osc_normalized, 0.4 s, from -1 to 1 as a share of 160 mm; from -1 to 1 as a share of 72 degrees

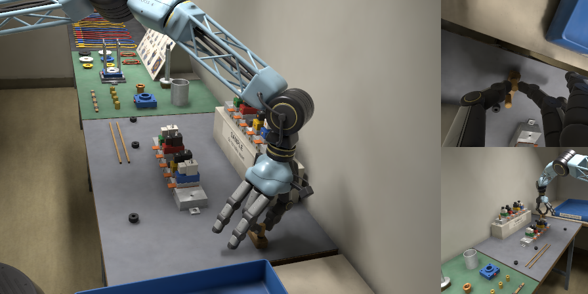R 579 -696 57, -9 1 -100, -99 13 9, 8, tips 0 -17 174, 30 106 170, 0 14 177, -30 104 172. Camera -73 -1199 681, 62 63 -47, 74 -66 9

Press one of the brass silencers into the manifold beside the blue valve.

[-0.007, 0.041, 0.214, 0.000, 0.000, 0.000, 1.00, 0.000, 0.000, 0.000, 0.000, -0.038, 0.017, 0.000, 0.000, 0.000, 0.000, -0.021, 0.011]
